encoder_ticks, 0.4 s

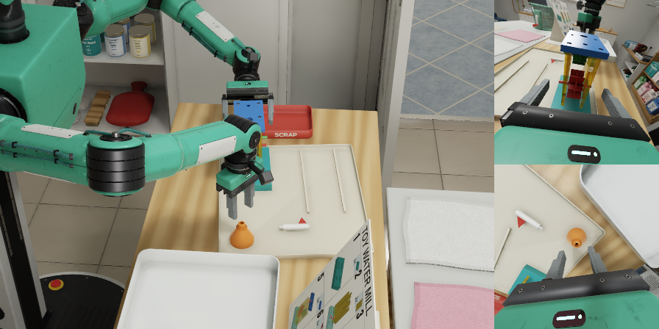R joints 106 24 -116 96 -77 69 -84, 592 -87 956, 0 0 -100, -50 -87 0, 45. L joints 58 73 -79 105 -19 42 -99, 541 254 964, 21 -94 -26, -98 -22 0, 106. Torso joints 641. Base. Camera 902 -1494 2187, -16 78 -61, 98 20 -1
3250,2327,724,3145,1168,2833,1093,45,2707,2878,1147,3243,1834,2526,927,106,641,0,0,2048

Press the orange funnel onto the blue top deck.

3219,2326,712,3140,1138,2805,1098,45,2707,2878,1147,3243,1834,2526,927,106,641,0,0,2048
